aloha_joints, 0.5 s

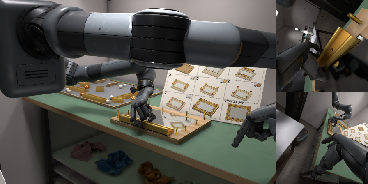R joints 33 87 -38 70 128 -94 -105, 456 -526 103, -1 1 -100, -10 100 1, 71, tips 17 -13 122, 29 105 124, 6 43 75, -13 40 67. L joints 39 24 -47 100 90 -81 -102, 432 -94 30, 14 -47 -87, 91 40 -7, 24, tips 17 -18 108, 26 -73 109, 6 -45 63, -14 -43 56. Torso joints 627. Base. Camera -112 -860 393, 53 81 -25, 84 -55 1
[0.679, 0.420, -0.816, 1.746, 1.574, -1.416, -1.780, 0.25, 0.017, -0.018, 0.108, 0.026, -0.073, 0.109, 0.006, -0.045, 0.063, -0.014, -0.043, 0.056, 0.580, 1.511, -0.663, 1.226, 2.233, -1.645, -1.825, 0.73, 0.017, -0.013, 0.122, 0.029, 0.105, 0.124, 0.006, 0.043, 0.075, -0.013, 0.040, 0.067, 0.627, 0.000, 0.000, 0.000]

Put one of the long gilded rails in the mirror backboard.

[0.679, 0.417, -0.815, 1.740, 1.578, -1.417, -1.791, 0.10, 0.018, -0.027, 0.106, 0.025, -0.065, 0.107, 0.006, -0.045, 0.063, -0.013, -0.042, 0.056, 0.581, 1.510, -0.663, 1.224, 2.233, -1.646, -1.826, 0.73, 0.017, -0.013, 0.122, 0.029, 0.105, 0.124, 0.006, 0.043, 0.075, -0.013, 0.040, 0.067, 0.627, 0.000, 0.000, 0.000]
